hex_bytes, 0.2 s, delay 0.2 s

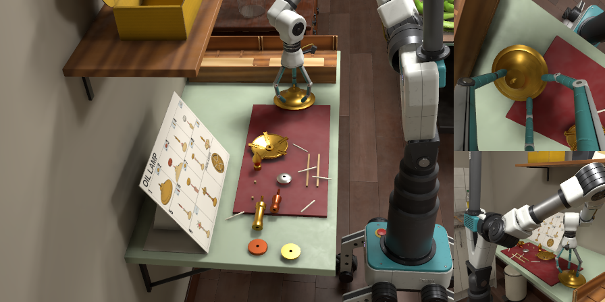R 117 1264 1744, 1 100 2, -13 2 -99, 78, tips 0 -62 200, 32 19 199, -32 19 200. Base. Camera 2134, -6 65 76, 100 10 0

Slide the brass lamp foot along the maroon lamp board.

8018057FE800800800B09800800800800800800800800800800806802
